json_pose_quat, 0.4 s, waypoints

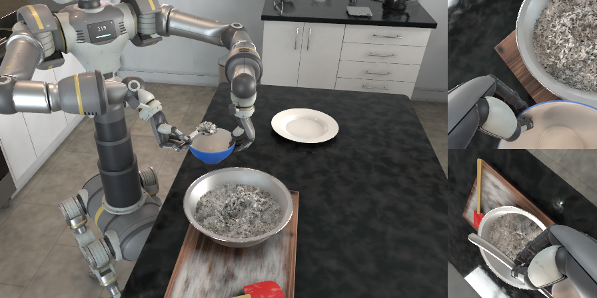R 623 -2 287, 83 55 -10, 5 -26 -96, 0, tips 13 34 103, 17 43 105, 2 43 105, -10 44 101, -23 40 92. L 579 186 169, -36 -47 -81, -62 -53 58, 0, tips 12 -34 103, 18 -45 106, 2 -44 104, -10 -42 102, -24 -41 92. Camera 1394 -444 879, -66 49 -57, 59 81 0
{"right": {"position": [0.623, -0.002, 0.287], "rotation": [0.547, -0.693, 0.267, -0.387], "gripper": 0.000, "thumb": [0.013, 0.034, 0.103], "index": [0.017, 0.043, 0.105], "middle": [0.002, 0.043, 0.105], "ring": [-0.010, 0.044, 0.101], "little": [-0.023, 0.040, 0.092]}, "left": {"position": [0.579, 0.186, 0.169], "rotation": [0.302, 0.871, -0.379, -0.075], "gripper": 0.000, "thumb": [0.012, -0.034, 0.103], "index": [0.018, -0.045, 0.106], "middle": [0.002, -0.044, 0.104], "ring": [-0.010, -0.042, 0.102], "little": [-0.024, -0.041, 0.092]}}

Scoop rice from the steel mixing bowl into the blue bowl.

{"right": {"position": [0.613, 0.011, 0.319], "rotation": [0.477, -0.720, 0.166, -0.477], "thumb": [0.019, 0.066, 0.084], "index": [0.016, 0.026, 0.096], "middle": [0.005, 0.030, 0.097], "ring": [-0.009, 0.039, 0.099], "little": [-0.023, 0.041, 0.092]}, "left": {"position": [0.579, 0.186, 0.170], "rotation": [0.305, 0.871, -0.379, -0.075], "thumb": [0.011, -0.064, 0.085], "index": [0.016, -0.021, 0.092], "middle": [0.004, -0.035, 0.099], "ring": [-0.010, -0.039, 0.100], "little": [-0.023, -0.041, 0.092]}}
